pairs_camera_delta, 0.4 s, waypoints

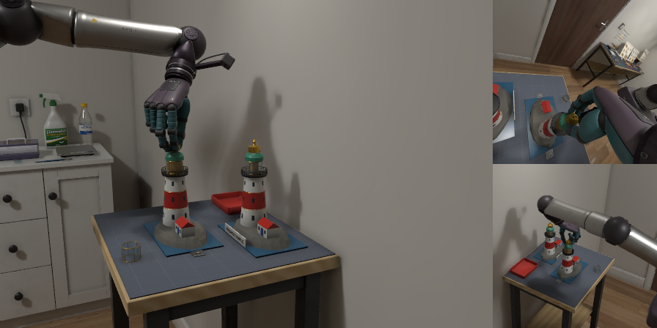R -149 -41 902, -1 98 21, -30 20 -93, 18, tips 15 28 125, 24 61 125, 6 62 126, -10 41 66, -22 39 59. Base. Camera 346, 1 -98 -22

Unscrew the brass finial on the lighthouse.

position x=+0 y=+0 z=+0 rotation rx=+0.6 ry=-36.2 rz=-8.3 grip=-16 thumb thumb_x=+0 thumb_y=+11 thumb_z=-3 index index_x=-1 index_y=-5 index_z=-1 middle middle_x=+0 middle_y=-6 middle_z=-2 ring ring_x=+0 ring_y=+0 ring_z=-4 little little_x=+1 little_y=+0 little_z=-4 | base forward=+0 left=+0 turn_left=+0.0
